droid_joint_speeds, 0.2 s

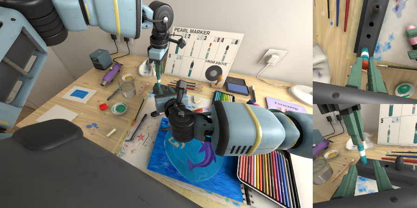R joints 124 7 -106 110 3 -66 -82, 541 147 99, 78 57 -25, 59 -81 2, 32. L joints 150 30 -116 79 -67 81 138, 616 210 119, 1 -1 -100, -99 -11 -1, 12. Torso joints 264. Base. Head 26 51. Camera 225 33 408, 57 28 -77, 44 -90 0

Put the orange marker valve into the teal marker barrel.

[0.00, 0.00, 0.00, -0.01, 0.00, 0.01, 0.00, 0.71, 0.02, 0.00, 0.02, -0.02, 0.01, 0.04, -0.01, 1.00, 0.001, 0.000, 0.000, 0.00, 0.00, 0.00]
